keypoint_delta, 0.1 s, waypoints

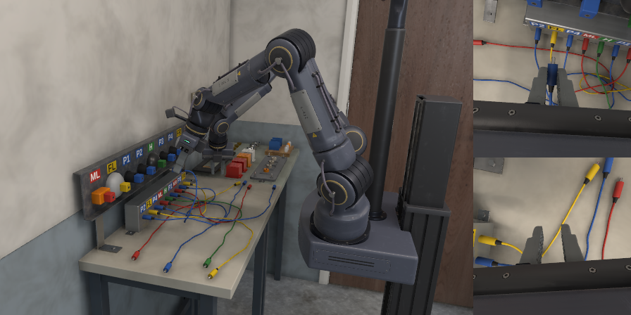R -57 475 1449, -1 91 41, 100 0 2, 24. L -163 374 1156, -40 92 6, 15 0 99, 13. Base. Camera 571, 1 28 96, 100 -3 0

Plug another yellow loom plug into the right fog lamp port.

R516516544531500508528500482 L526505598503500500502500525 B500500500
